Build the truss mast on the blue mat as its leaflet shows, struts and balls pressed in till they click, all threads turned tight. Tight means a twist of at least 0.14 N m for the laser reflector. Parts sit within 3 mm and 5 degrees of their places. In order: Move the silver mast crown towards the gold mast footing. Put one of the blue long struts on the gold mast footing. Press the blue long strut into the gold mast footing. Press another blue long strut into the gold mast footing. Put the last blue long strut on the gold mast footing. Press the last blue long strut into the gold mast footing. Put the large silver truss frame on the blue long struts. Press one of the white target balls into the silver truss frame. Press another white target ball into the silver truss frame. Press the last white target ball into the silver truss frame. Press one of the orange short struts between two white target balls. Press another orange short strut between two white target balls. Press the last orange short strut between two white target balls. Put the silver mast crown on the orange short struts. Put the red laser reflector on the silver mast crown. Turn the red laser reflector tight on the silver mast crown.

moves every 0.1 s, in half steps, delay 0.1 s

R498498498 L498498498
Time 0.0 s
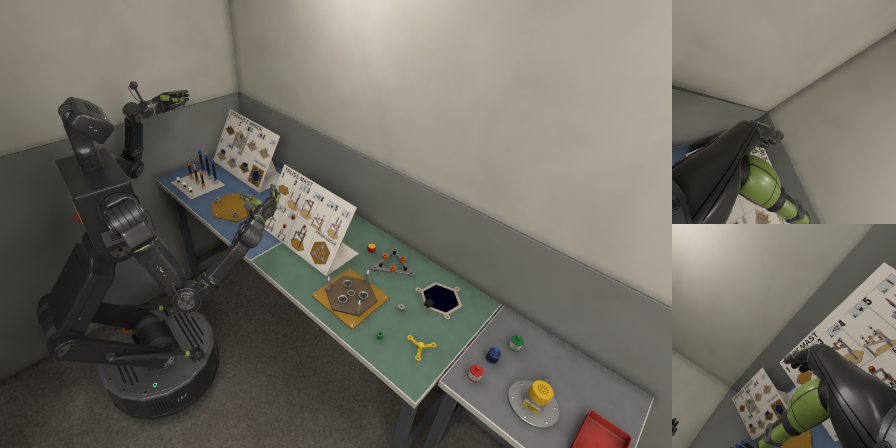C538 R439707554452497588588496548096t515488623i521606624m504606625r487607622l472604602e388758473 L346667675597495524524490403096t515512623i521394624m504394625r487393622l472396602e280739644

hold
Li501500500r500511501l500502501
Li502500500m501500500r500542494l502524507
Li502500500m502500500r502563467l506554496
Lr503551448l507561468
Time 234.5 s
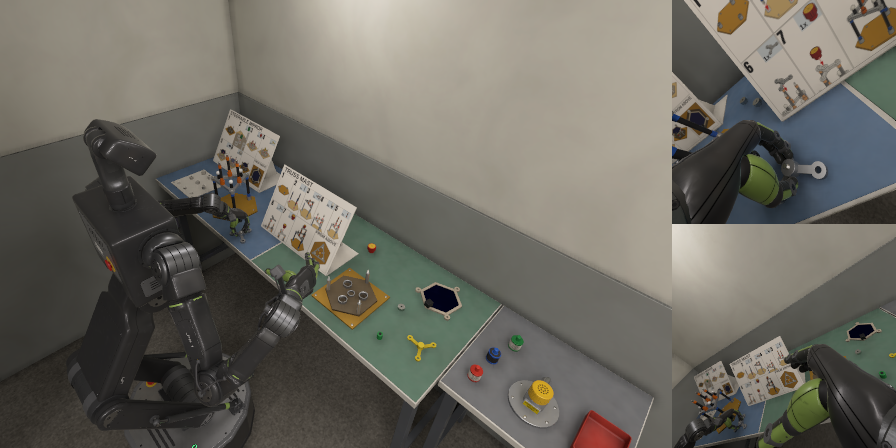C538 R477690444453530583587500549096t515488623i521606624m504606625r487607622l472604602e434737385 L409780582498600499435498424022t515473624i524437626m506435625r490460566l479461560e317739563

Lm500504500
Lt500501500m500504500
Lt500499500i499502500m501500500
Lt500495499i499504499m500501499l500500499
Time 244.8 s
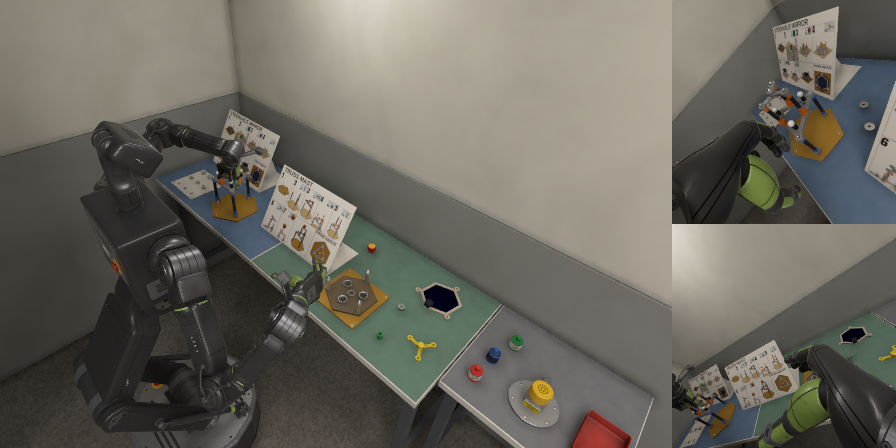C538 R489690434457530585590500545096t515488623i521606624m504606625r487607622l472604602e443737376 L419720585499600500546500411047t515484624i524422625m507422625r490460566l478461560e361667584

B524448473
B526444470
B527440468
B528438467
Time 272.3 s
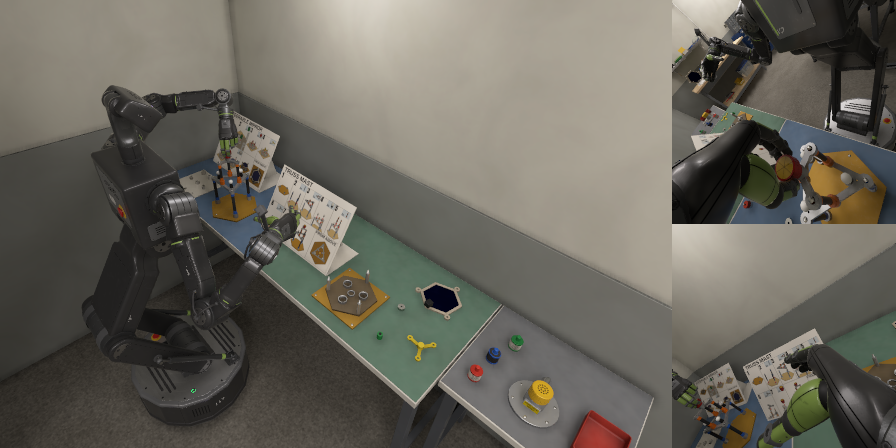C538 R461690499455530584588500547096t515488623i521606624m504606625r487607622l472604602e417737441 L393711635501600500497500600029t516476624i524432626m506432625r490457556l478458551e324668648

L498498502504602502500e588492483
L498498502504598502500e576478478
L498498502504584502500e558456475
L498498502504564502500
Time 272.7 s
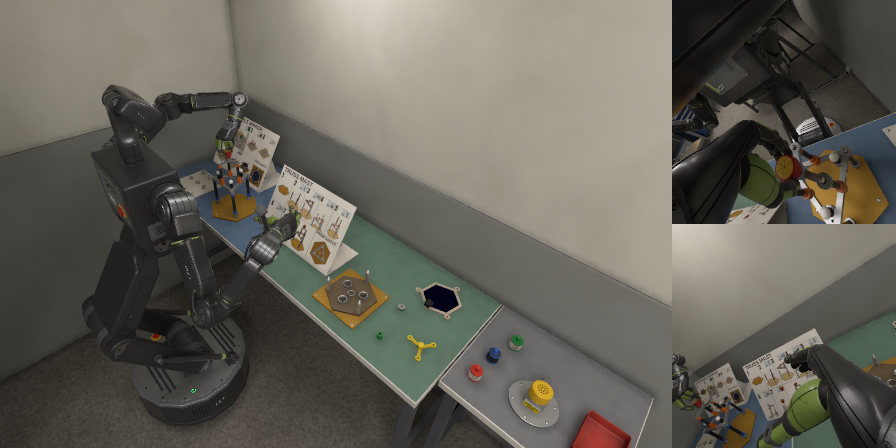C538 R461690499455530584588501547096t515488623i521606624m504606625r487607622l472604602e416737441 L394711635500600500562500579029t516476624i524432626m506432625r490457556l478458551e340664644

L498496502502534502500
Lt498486496i499508498
L496496504502502500500
hold
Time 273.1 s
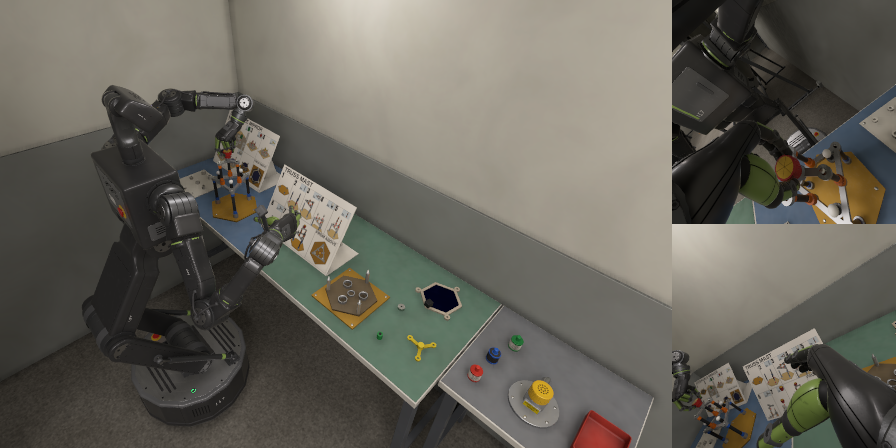C538 R461690499455530584588501547096t515488623i521606624m504606625r487607622l472604602e417737441 L393711635499600500573500568029t515476624i524432626m506432625r490457556l478458551e342661642

hold
L498498500t499488498i499506499m500507498
Lt500496499i500502499m500503499
Lt500501500i500499500m500499500
Lt500503500i500497500m500497500
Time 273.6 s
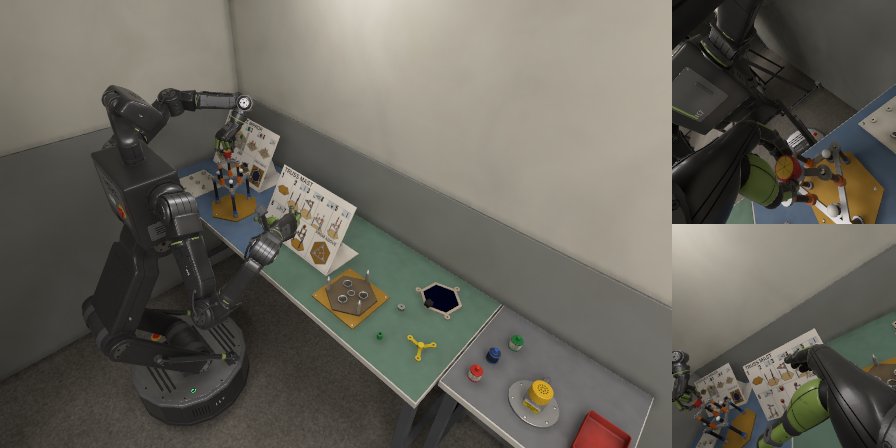C538 R461690499455530584588500547096t515488623i521606624m504606625r487607622l472604602e417737441 L394711635499600501573500568032t515478624i524431626m506431625r490457556l478458551e343660642

Lt500504500i500495500m500495500
Lt500508500i500490500m500491500r500500503l500500502
Lt500506500i500492500r500500504l501502505
Lt500503500i500496500m500496500r501504505l500501503
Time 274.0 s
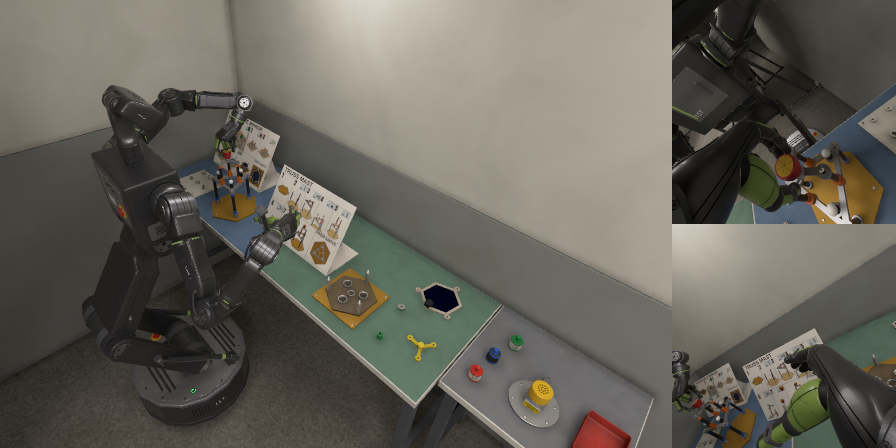C538 R461690499455530584588500547096t515488623i521606624m504606625r487607622l472604602e417737441 L394710635499600501573500568047t515484624i524422626m506423625r490457559l478459553e343660642

Lr500502505l501502505
Lr500500503
L496498500500498500500r500499503
L498498500500488498500r500500502l500500502
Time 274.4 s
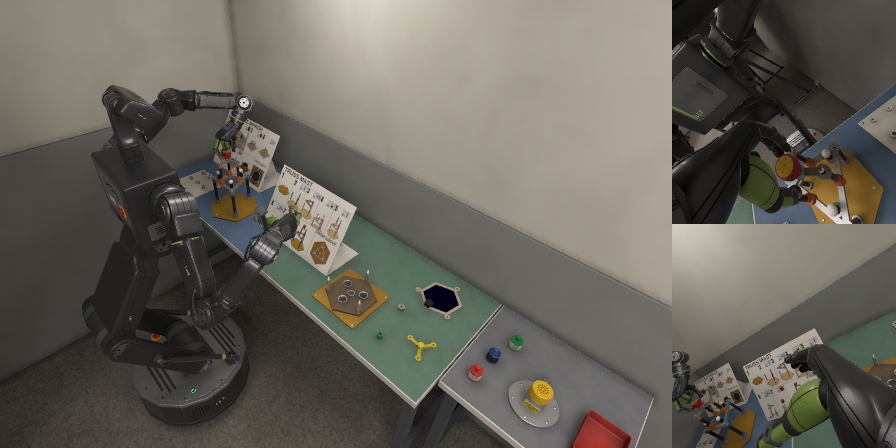C538 R461690499455530584588500547096t515488623i521606624m504606625r487607622l472604602e417737441 L394710635499600501573500568048t515484624i524422626m506422626r490459564l479461558e342660642

L498498498500472498500e486498505
L496498498500440498500r500501501
L496498500500410498500e440498517
L496498500500394498500r500500501
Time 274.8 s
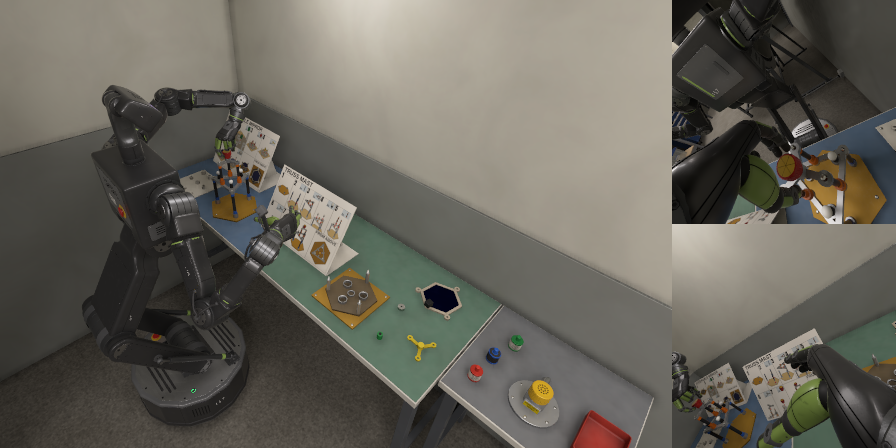C538 R461690499455530584588501547096t515488623i521606624m504606625r487607622l472604602e416737441 L394710635500600502529499596048t515484624i524422626m506422625r490460565l478461559e335660645

L496498500500392498500e408496514
L494498498500390498500
L496498498498390496500e395496503
L496498498498390496500
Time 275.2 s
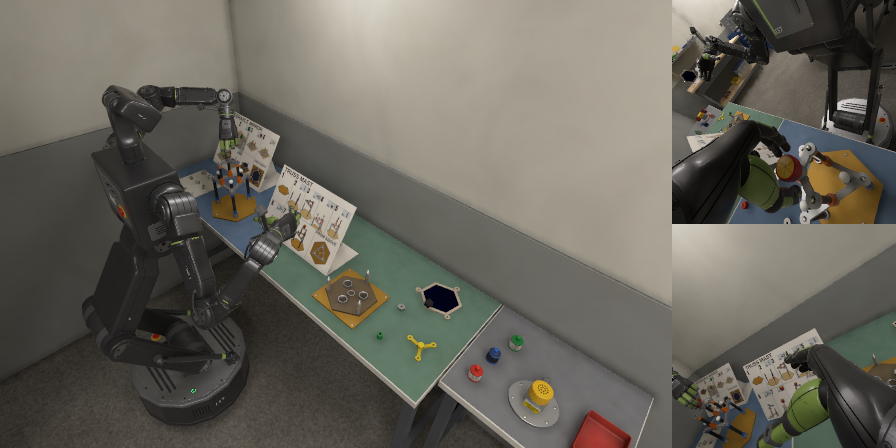C538 R461690499455530584588500547096t515488623i521606624m504606625r487607622l472604602e417737441 L393711635500600501451499587048t515484624i524422626m506422625r490460566l478461559e315659647

L498498498500392498500
L498498498500398498500e423486486
L498498498500406496500
L498498498500414496500e455470480
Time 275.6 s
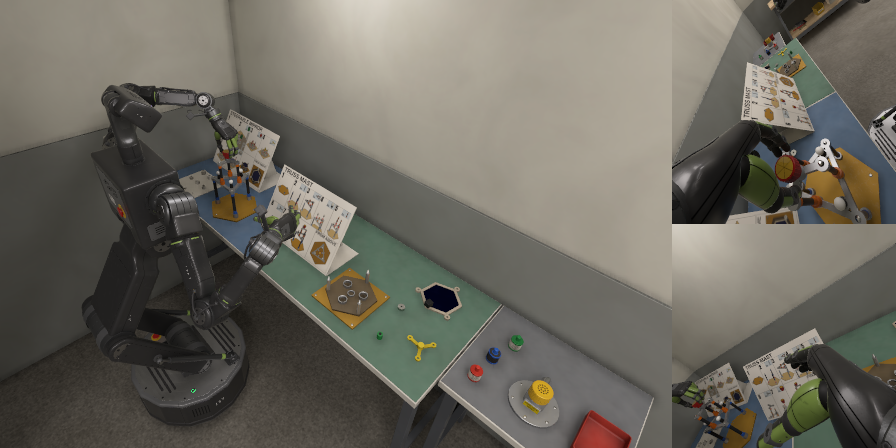C538 R461690499455530584588500547096t515488623i521606624m504606625r487607622l472604602e417737441 L393710635500600501408499540048t515484624i524422626m506422625r490460566l478461559e298657644

L498500500500420498500
L498498500500424498500
L500500500500426498500e501476490
L500498500500426498500e516494499
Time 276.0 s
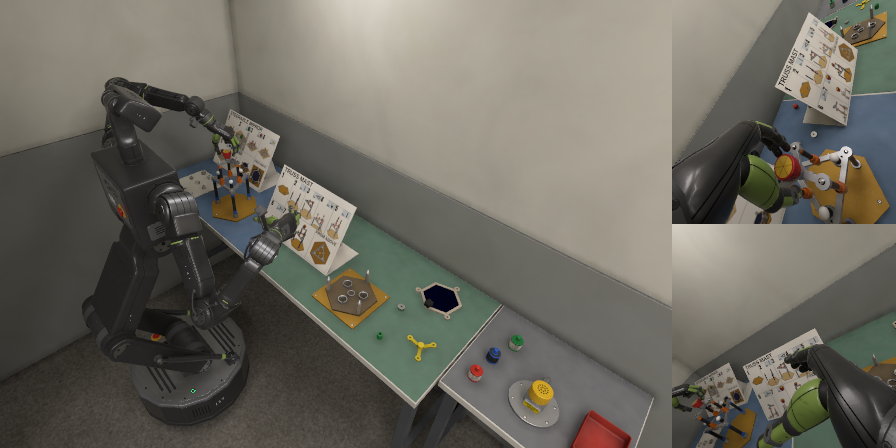C538 R461690499455530584588500547096t515488623i521606624m504606625r487607622l472604602e416737441 L393711634500600500402500478048t515484624i524422626m506422625r490460566l478461559e295650641

L500498500500424500500e525508510
L500498502500416498500e545514516
L502498502500404498500e571500514
L502498500500394498500
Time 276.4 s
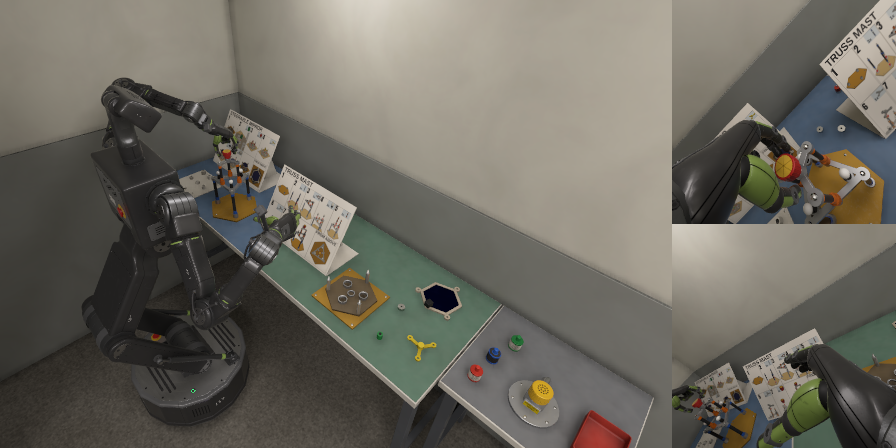C538 R461690499455530584588500547096t515488623i521606624m504606625r487607622l472604602e417737441 L393711634501600500429500430048t515484624i524422626m506422625r490460566l478461559e304651643

L502498500500390500500
L500498500500390500500e612452477
L500498500500390500500e607456469
L498498500498390500500
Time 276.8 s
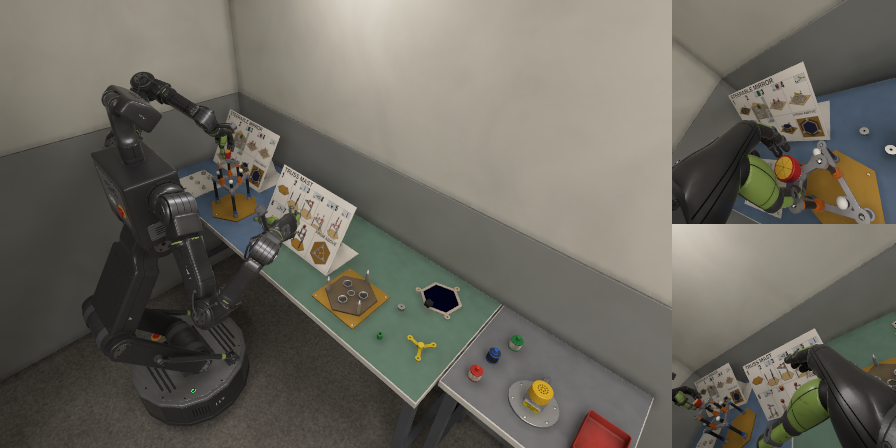C538 R461690499455530584588500547096t515488623i521606624m504606625r487607622l472604602e417737441 L394710634502600500501500400048t515484624i524422626m506422626r490460566l478461559e326643639

L496500500498390502500e589482469
L496500500498398502500e575476464
L498500500498414502500e557474465
L498498500498442502500e537480471
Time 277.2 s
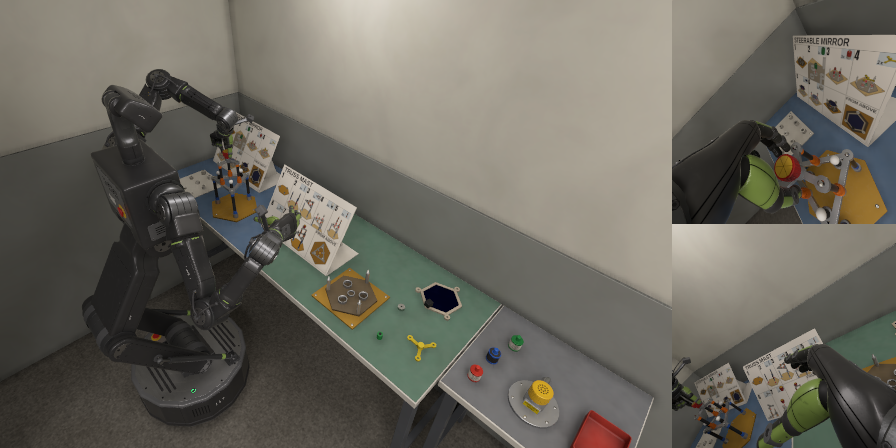C538 R461690499455530584588501547096t515488623i521606624m504606625r487607622l472604602e416737441 L394711634501600499572499431048t515484624i524422626m506422626r490460566l478461559e342638633

L496496500500474500500
L496498500
L496498500500500500500
hold
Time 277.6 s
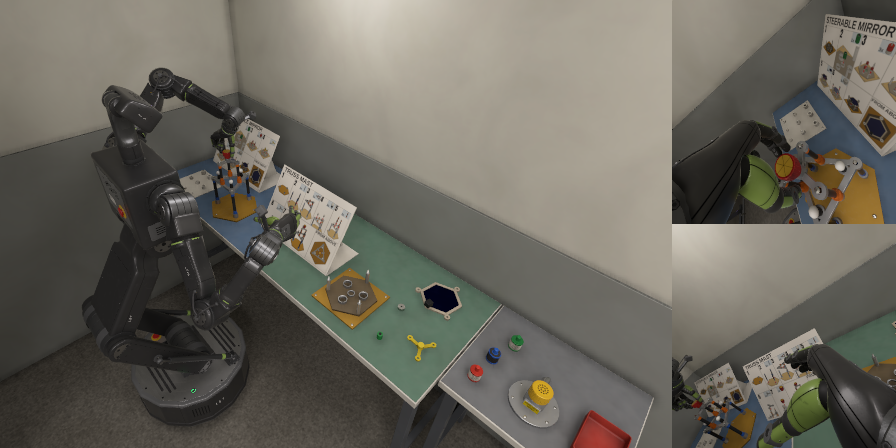C538 R461690499455530584588500547096t515488623i521606624m504606625r487607622l472604602e417737441 L394710634501600500577499436048t515484624i524422626m506422625r490460566l478461559e344637631

Lt500495500i500506500m500505500
hold
Lt500495500i500506500m500505500
Lt500496500i500506500m500505500
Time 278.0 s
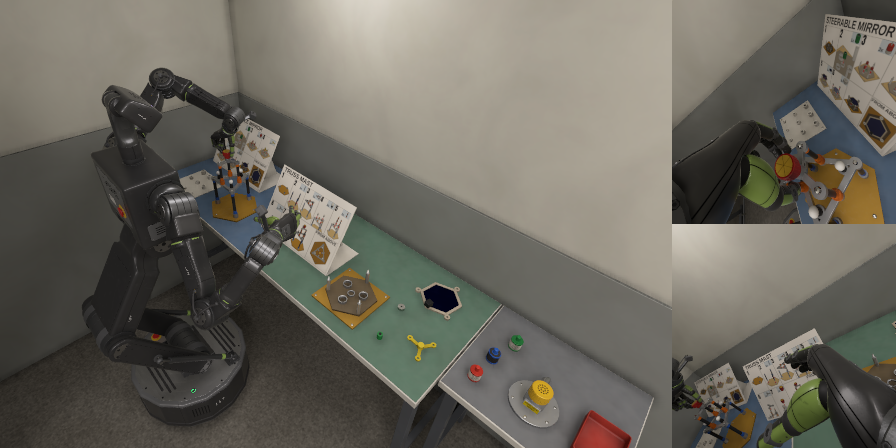C538 R461690499455530584588501547096t515488623i521606624m504606625r487607622l472604602e417737441 L394710634501600499576499435037t515479624i524428626m506427626r490460566l478461559e344637631

Lt500496500i500507500m500505500
Lt500496500i499507500m500506500
Lt500495500i499501500m500500499
L498500500t500497499i499504499m500502499
Lt501491498i499507498m500504498r500500498l501500498
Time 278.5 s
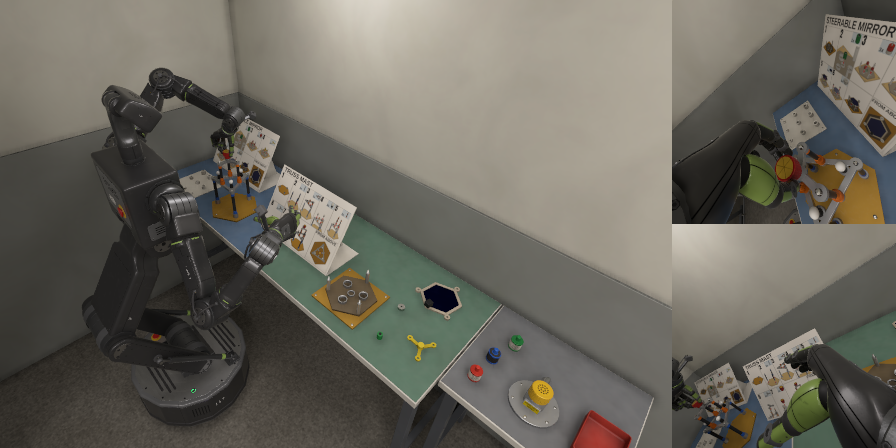C538 R461690499455530584588500547096t515488623i521606624m504606625r487607622l472604602e417737441 L394710634501600500576499435031t515476624i524431626m506430625r490460566l478461559e344637631

Lt501487497i499511497m500508498r500500497
L496498502500506500500t501486497l501500497
L496498502500520500500r500500497
L496498502500546500500r500500497l500500498
L496498502500580498500r500500497l500500498e451490512
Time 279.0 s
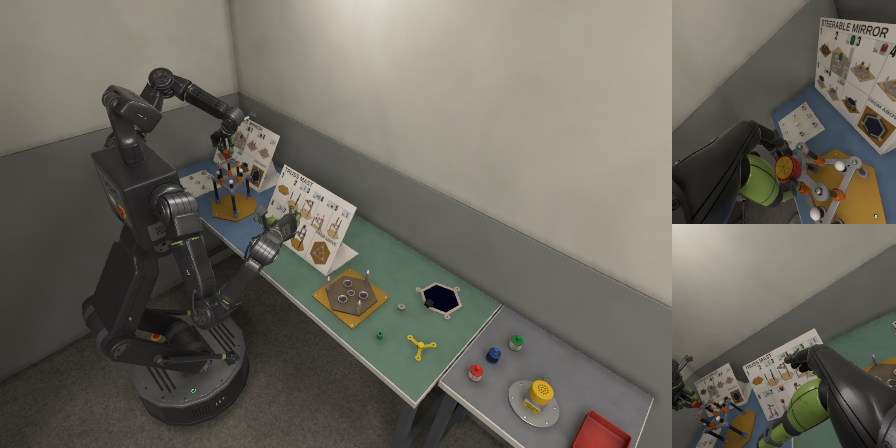C538 R461690499455530584588501547096t515488623i521606624m504606625r487607622l472604602e417737441 L394711635500600499564499423029t515476624i524433626m506431625r490460562l479460556e341637632

L496498502500600498500r500500497l500500498
L496498502500608500500
L496498500500608500500i499508498r500499497l500499498e407514526
L496498500502608500500
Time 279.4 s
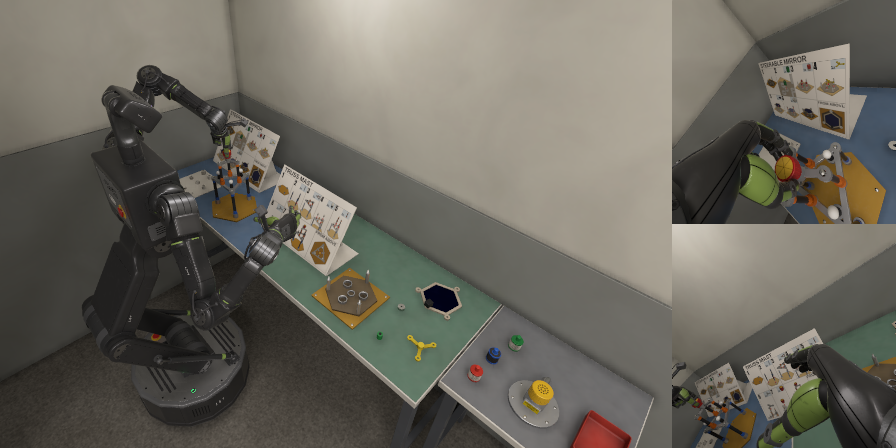C538 R461690499455530584588500547096t515488623i521606624m504606625r487607622l472604602e417737441 L394711634500600499502499400029t515476624i524433626m506432625r490460559l479460554e324638637

L496498500502608500500e392538525
L496498500500608500500r500499499l500499498
L496498500500604500500
L496500502500594500500e425548508
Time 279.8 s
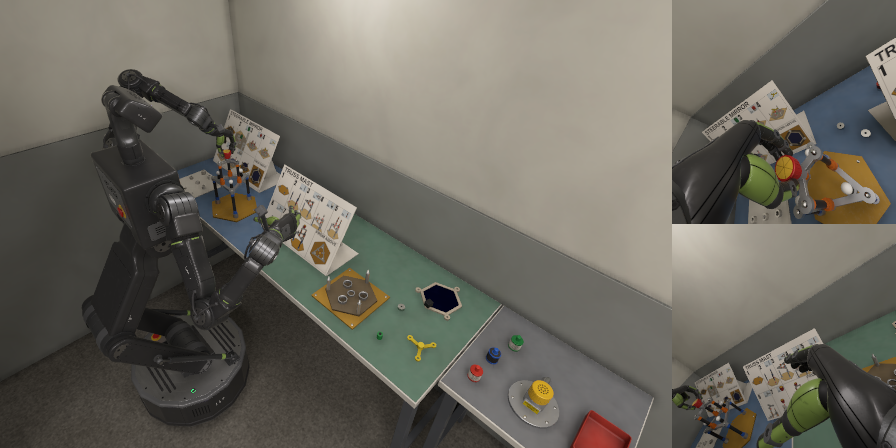C538 R461690499455530584588500547096t515488623i521606624m504606625r487607622l472604602e417737441 L394710634500600500430500429029t515476624i525433626m506431625r490459557l478459552e303648642

L498500502500586500500r499499499
L500498500498582500500
L500498500498582500500e481552512
L500498502498582500500e498562518
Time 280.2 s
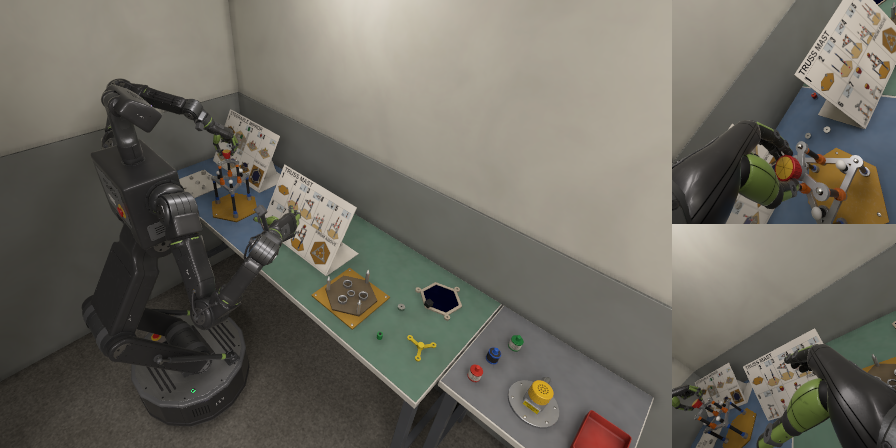C538 R461690499455530584588500547096t515488623i521606624m504606625r487607622l472604602e417737441 L394710634500600501401500485029t515476624i525433626m506432625r490458556l478459551e295657643

L498498502498584502500e514566521
L498496502500588500500e532560521
L500498500500596500500
L500498500500604502500
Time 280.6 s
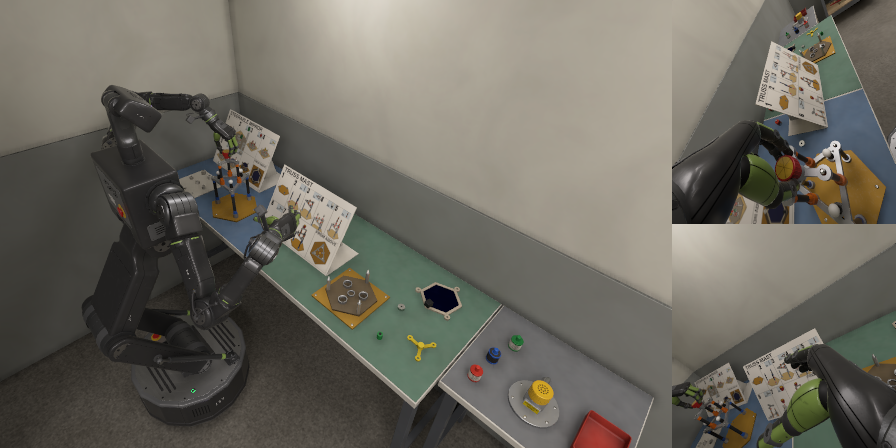C538 R461690499455530584588500547096t515488623i521606624m504606625r487607622l472604602e417737441 L393711635500600501411500546029t515476624i525433626m506432625r490458556l478459551e301668647

L500498500500610502500
L500498502500610500500
L500498502500610500500e600494498
L500498502502610502500
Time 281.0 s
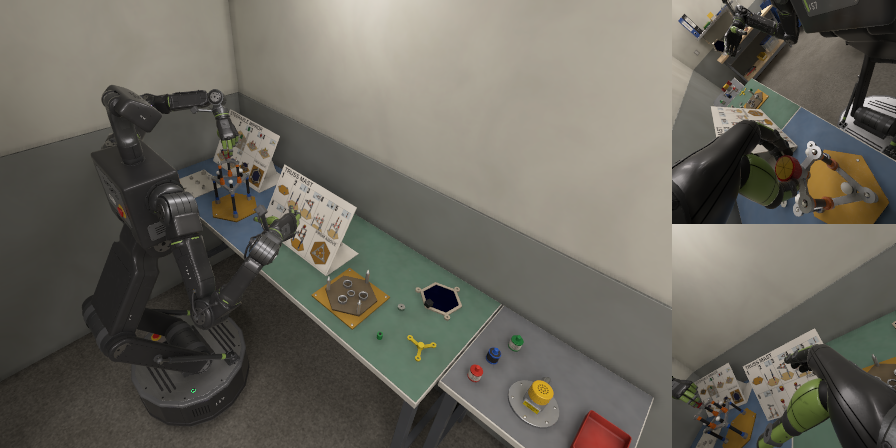C538 R461690500455530584588501547096t515488623i521606624m504606625r487607622l472604602e417737441 L393711635501600500481500598029t516476624i525433626m506432625r490458556l478459551e320670649

L500496502504610502500e600488484
L500498500504610502500e590474477
L498498500504598502500e572464476
L498496502504582504500e554448472
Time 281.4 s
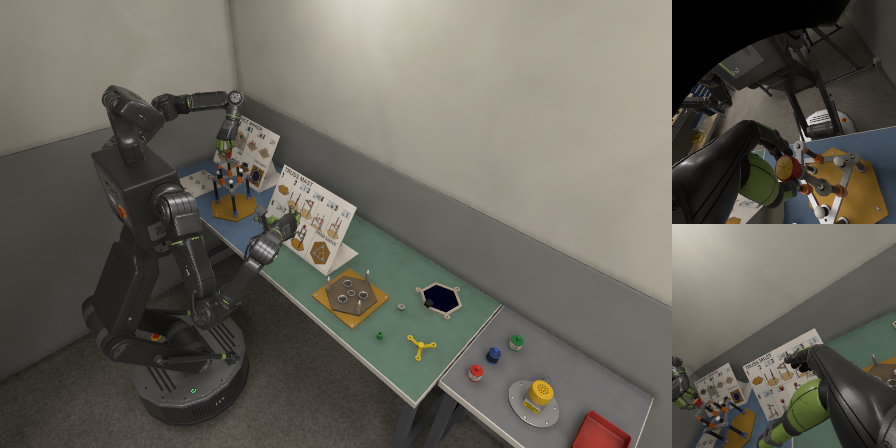C538 R461690499455530584588501547096t515488623i521606624m504606625r487607622l472604602e417737441 L394711635501600500549499587029t516476624i525433626m506432625r490458556l478459551e338666645

L498496502502552502500
L496496502502522502500
L496498504
hold
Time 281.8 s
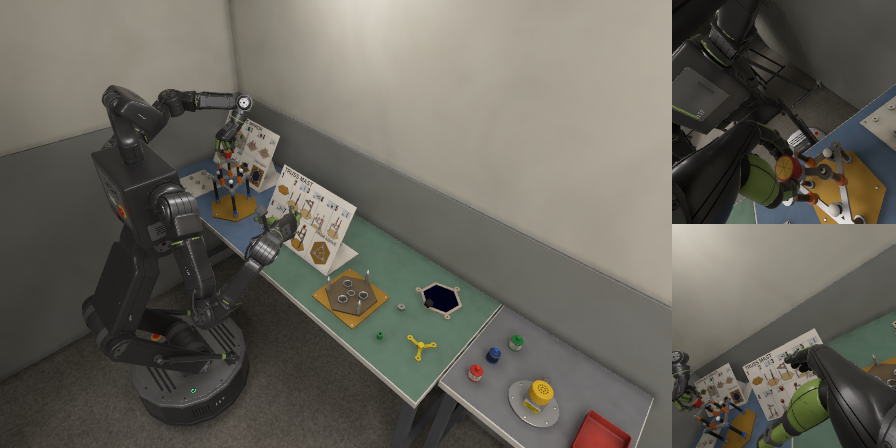C538 R461690499455530584588500547096t515488623i521606624m504606625r487607622l472604602e417737441 L394711635499600500574500568029t516476624i525433626m506431625r490458556l478459551e343660642

Lt499486496r500499499
L498498500502500498500t499491498i499505499m500503499r500499500
Lt500499500i500501500m500501500r500501500
Lt501502500i500498500m500498500r500501500
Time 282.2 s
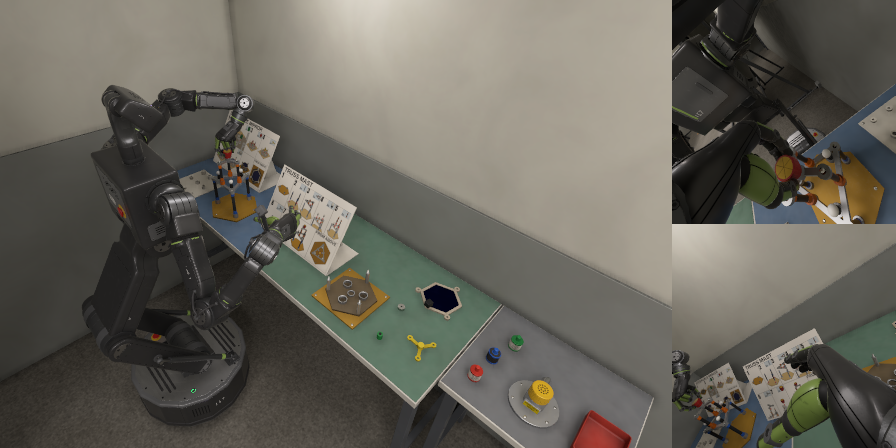C538 R461690499455530584588501547096t515488623i521606624m504606625r487607622l472604602e417737441 L394711635500600501574500568030t515476624i525432626m506431625r490457556l478459551e343660642

Lt501504500i500496500m500497500
Lt500508500i500491500m500492500r500500501l500501501
Li499490499m500492500r500501502
Lt499504500i499494499m500495500r500501506l501502505
